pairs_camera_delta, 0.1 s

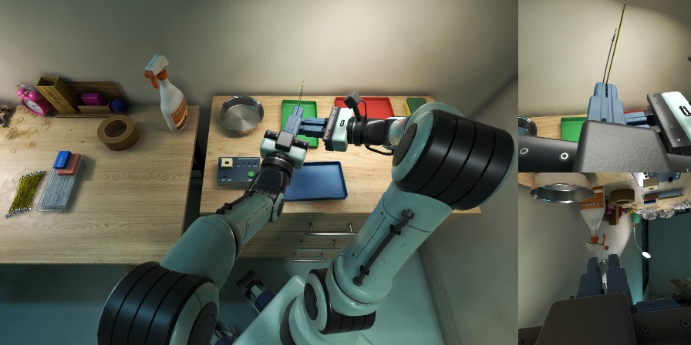R 104 -116 675, -87 -15 47, -34 87 -35, 10. L 87 -134 611, 34 -87 35, 94 30 -17, 0. Camera 715, 0 -48 -88

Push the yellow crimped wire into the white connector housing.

R: position x=+0 y=+0 z=+0 grip=-5 | L: position x=-1 y=+1 z=+3 grip=-1
